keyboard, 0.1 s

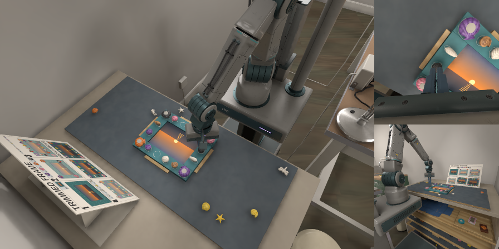R 23 786 458, 0 100 -1, -100 0 -10, 3. Base. Camera 864, -3 82 58, 100 4 0

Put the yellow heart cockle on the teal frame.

> d1 r3 s14 q5 z31
